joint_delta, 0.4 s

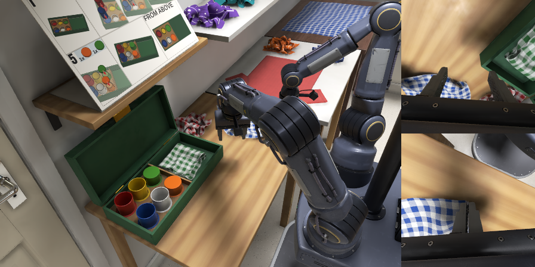R joints -46 6 -37 127 -20 53 -5, 315 -200 45, 0 0 -100, -45 89 0, 2. L joints -13 24 21 98 -22 58 -18, 439 22 123, 13 -22 -97, 86 51 0, 69. Torso joints 330. Base. Camera 93 744 802, 42 -65 -64, -87 -49 -8

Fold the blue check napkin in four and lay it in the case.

R479469514535481505564502
